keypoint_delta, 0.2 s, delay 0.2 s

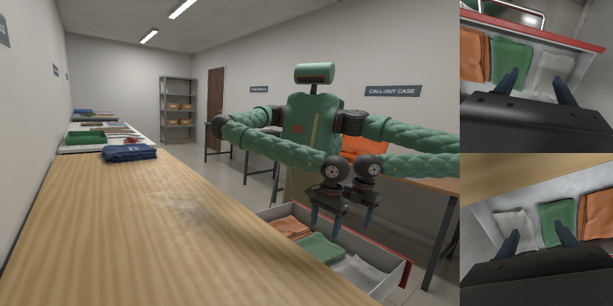R 343 401 650, -1 100 -1, -53 0 85, 71. L 494 404 722, 0 100 0, 55 0 -83, 71. Base. Camera 1264, 1 24 97, 100 -6 0

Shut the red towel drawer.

R512495576466496485506502491 L507475486502500497497500505 B500500500
